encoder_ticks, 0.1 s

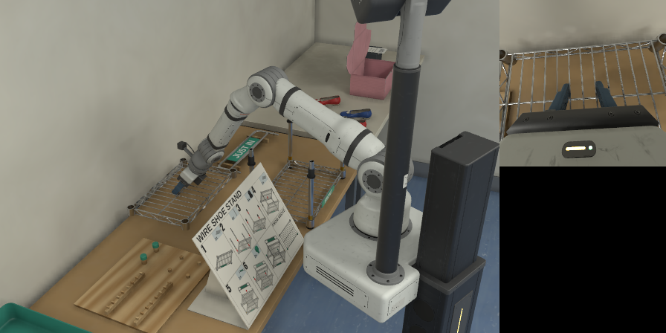R joints -10 64 81 102 9 67, 796 164 85, 56 25 -79, 41 -91 0, 51. Torso joints 592. Base. Camera -720 1080 1196, 67 -54 -51, -65 -76 -3
1935,2777,2968,3206,2150,2806,51,592,0,0,2048

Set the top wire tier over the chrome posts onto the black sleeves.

1960,2710,3014,3095,2175,2906,41,592,0,0,2048
